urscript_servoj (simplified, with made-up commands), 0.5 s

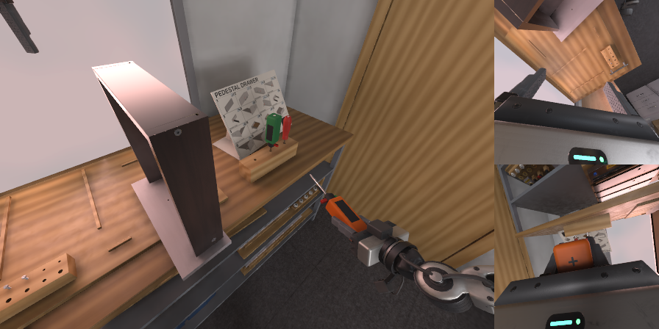R joints 60 85 -119 127 -57 -44 -54, 379 -294 98, 89 23 -39, -25 97 0, 42. L joints 129 34 -117 41 -68 110 75, 526 380 470, 2 3 -100, -95 31 -1, 110. Torso joints 478. Base. Camera 124 -9 539, 75 -8 -66, -10 -99 0
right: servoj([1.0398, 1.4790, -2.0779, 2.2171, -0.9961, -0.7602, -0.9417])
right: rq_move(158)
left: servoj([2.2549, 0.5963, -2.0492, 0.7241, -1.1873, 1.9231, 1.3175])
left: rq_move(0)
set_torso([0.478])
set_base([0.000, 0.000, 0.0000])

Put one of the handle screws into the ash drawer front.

right: servoj([1.0383, 1.4809, -2.0784, 2.2181, -1.0030, -0.7630, -0.9375])
right: rq_move(181)
left: servoj([2.2555, 0.5959, -2.0491, 0.7283, -1.1871, 1.9232, 1.3214])
set_base([0.000, 0.000, 0.2141])
